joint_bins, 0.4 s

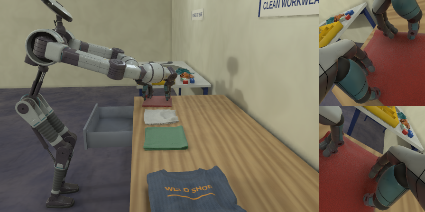R joints 96 10 -79 43 107 -60 -62, 897 73 837, -1 4 -100, 12 99 3, 42, tips 22 27 153, 30 90 154, 5 89 154. L joints 99 28 -96 100 42 -103 124, 735 89 838, 1 4 -100, -63 -78 -4, 42, tips 22 -27 153, 30 -90 154, 6 -89 154. Torso joints 465. Base. Camera 650 -2081 1417, 8 95 -29, 100 -9 0

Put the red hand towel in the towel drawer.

125 125 130 121 128 128 122 88 128 130 128 128 128 128 128 128 128 124 127 127 124 125 131 128 91 128 128 128 128 128 128 128 128 128 128 128 128 128
